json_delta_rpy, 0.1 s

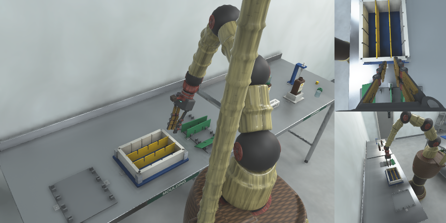R 590 -47 116, -7 34 -94, 98 19 0, 23. Base. Camera -391 543 1052, 70 -39 -59, -44 -89 6

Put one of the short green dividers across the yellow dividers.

{"arm": {"position": {"x": 4.0, "y": -25.2, "z": -2.1}, "rotation": {"roll": -2.7, "pitch": -0.5, "yaw": 0.0}}}
